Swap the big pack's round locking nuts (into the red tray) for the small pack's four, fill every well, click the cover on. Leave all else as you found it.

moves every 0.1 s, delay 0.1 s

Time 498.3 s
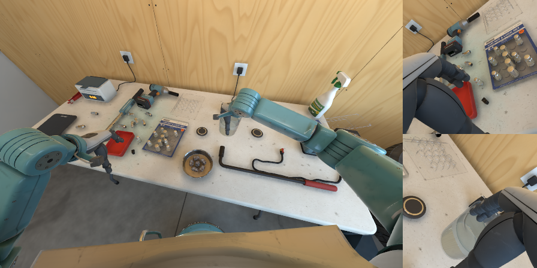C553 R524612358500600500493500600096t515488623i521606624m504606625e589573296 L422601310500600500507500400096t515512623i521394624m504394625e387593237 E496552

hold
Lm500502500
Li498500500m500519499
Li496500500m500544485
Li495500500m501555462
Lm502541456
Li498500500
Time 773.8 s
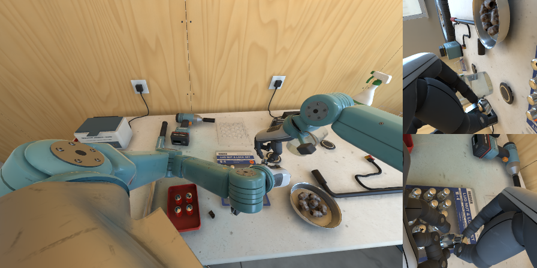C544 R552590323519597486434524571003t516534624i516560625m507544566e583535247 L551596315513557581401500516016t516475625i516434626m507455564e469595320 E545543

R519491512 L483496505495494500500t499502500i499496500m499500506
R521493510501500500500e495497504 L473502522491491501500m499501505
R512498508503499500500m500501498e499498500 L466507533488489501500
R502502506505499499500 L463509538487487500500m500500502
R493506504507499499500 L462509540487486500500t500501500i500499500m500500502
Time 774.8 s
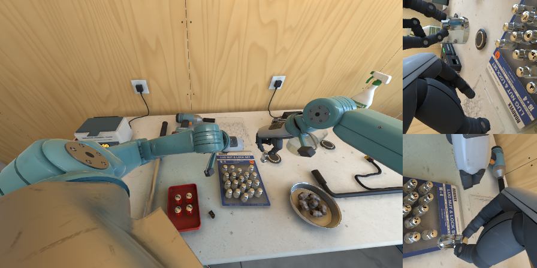C544 R554592330521598502431513571004t515534624i516560625m507545562e585538246 L521601344489583554402500479022t515478625i515428626m506456573e439589327 E545543

R487513501507499500500 L502504557487486496500m500500501
R487513501507498500500 L504506557487487495500
R487513501508498499500 L505508557488487494500
R488514502508498500500 L506510557488486493500
R488514501507498500500e500505500 L507511557489486493500
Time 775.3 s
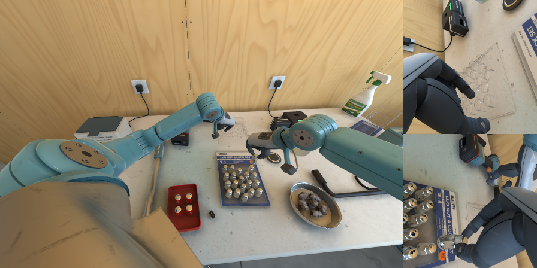C544 R547599331522596516429504570004t515534624i516560625m507545562e587542244 L520604373485595528411500455022t515479625i515428626m506456574e442585331 E545543

R489514501506499500500 L508512556490487493500
R492511501505499500500 L508513556490487492500
R495508500503499500500 L509515553491487492500
R498504500 L510516543493490493500
R499501500 L510514530496493495500
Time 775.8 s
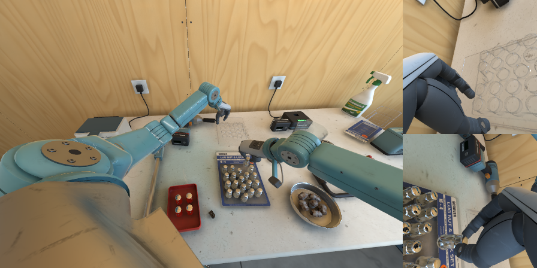C544 R542606332521594527427497569004t515534624i516560625m507545562e587545244 L525612404496600502426499433022t515479625i515428626m506456574e462577337 E545543

L506508516499496497500
L503503505
hold
hold
R501505500501500499500
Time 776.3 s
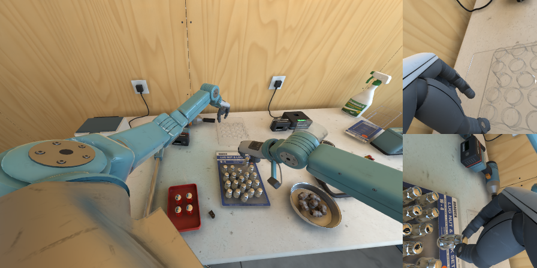C544 R542606332521594527427497569004t515534624i516560625m507545562e587545244 L527615410500600499430500429022t515479625i515428626m506456574e466574337 E545543

R501511500503501498500
R500519499503501498500
R500524499502500498500
R500523500
R500519500
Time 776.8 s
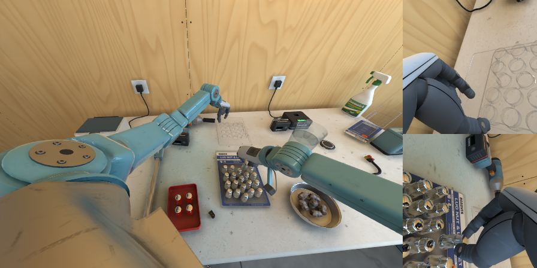C544 R543615332524592530428497569004t515534624i516560625m507545562e586551244 L527615410500600500430500429022t515479625i515428626m506456574e466574337 E545543

R500512500
R500507500
Rt503515495
R500501499
hold
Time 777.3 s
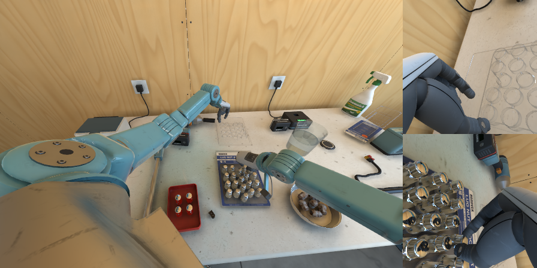C544 R543620332524592530428496569004t516534624i516560625m507545562e585554244 L527615410500600500430500429022t515479625i515428626m506456574e466574337 E545543

hold
R500501500t502512496i502489496 L500505500
Rt500504499i500496499 L500511499500499500500
Rt500499500i500501500 L500516499
R500500500t500498500i500501500 L500517499t500497500i500505500
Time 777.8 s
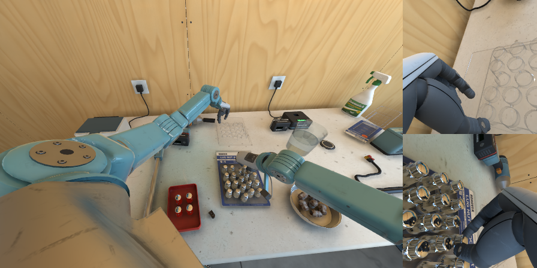C544 R543620332524592530428496569004t516534624i516560625m507545562e585554244 L527617410500600500430500429022t515479625i515428626m506456574e466575337 E545543

R500493500t500498500i500501500e502493501 L500514500t500494500i500507500
R501485499t500498500i500502500e504488500 L500510500i500507500
R502480496499496500500t500498500i500503500e507483497 L500506500t500495500i500508499
R504478491498490500500t500497500m500500502 Lt500499500i500503499
R506478487496485501500i500502500m500498507 Lt501488497i502514496m500500499
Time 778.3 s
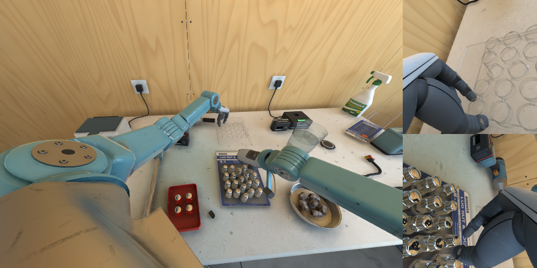C544 R543613331523592530425497566009t515530624i515564625m507545562e588547243 L527623410500600500430500428014t515474625i515434626m506456574e467577336 E545543

R507479485495483501500t500498500m500498508 Lt503476492i504524491m500500497
R507479483495481501500i500501500m499499507 Lt504468487i506532486
R507480483495480502500m499501504 Lm500500497
R507480483495480502500m500500502 Li506533486m500500497
R506480483495481502500m500500502 Li506533485m500500497
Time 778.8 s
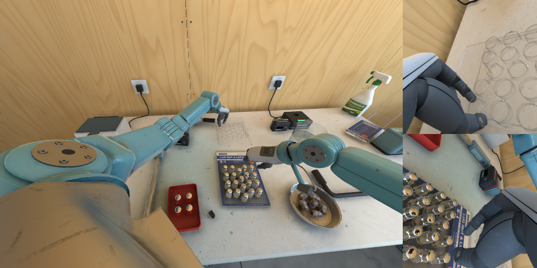C544 R546602322511595528407500538012t515528624i516566625m506544571e593546237 L527623410500600500430500428011t515471624i515435626m506456571e467577336 E545543

R506483485495484501500m500500502 Lm500500497
R505487488496487501500m500500502
R503492494497492501500 Lm500500497
R501498498
Lm500500497
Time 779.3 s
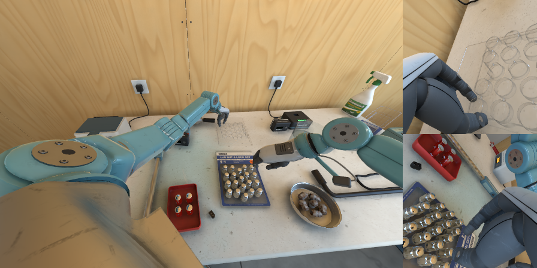C544 R548595316503597524401499515012t515528624i516566625m506543574e594545237 L527623410500600500430501428011t515471624i516435626m506456566e467577336 E545543

hold
Lm500499498
hold
L500499500
L500495499
L500486497
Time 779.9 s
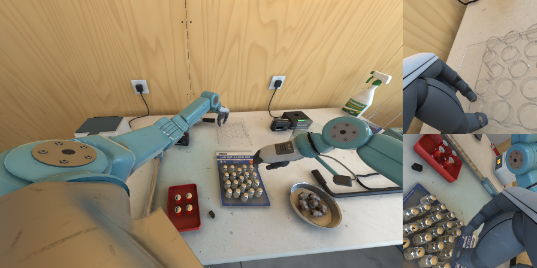C544 R548595316503597524401499515012t515528624i516566625m506543574e594545237 L527622409500600500430500428011t515471624i516435626m506455563e466577336 E545543

L500477494
L499473492
L499475491
L499483493
L500492497
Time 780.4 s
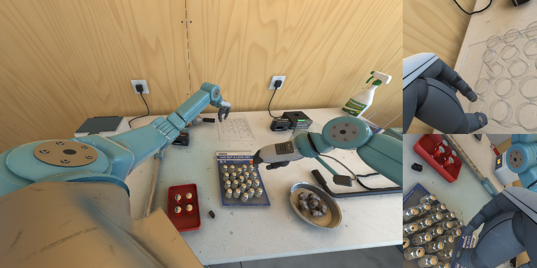C544 R548595316503597524401499515012t515528624i516566625m506543574e594545237 L527611406500600500430500428011t515471624i516435626m506455563e463577337 E545543

hold
hold
hold
R500500499t500503500i500496500 L500500496
R500500498500500499500 L499499491
Rt500503500i500496500 L498499485
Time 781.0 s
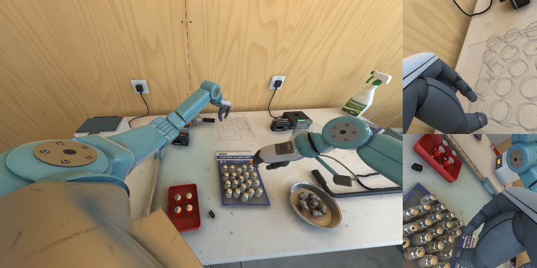C544 R548595316503597524401499515011t515528624i516566625m506543574e594545237 L527610405500600500430500428011t515471624i516435626m506455563e462577336 E545543

Rt500503500i500496500 L498499479
Ri500496500 L498498473500500500500
Rt499503500i500495500 L498498467501500500500
Rt499503500i500495500 L497498460
Rt500503500i501495500 L497498455500500501500
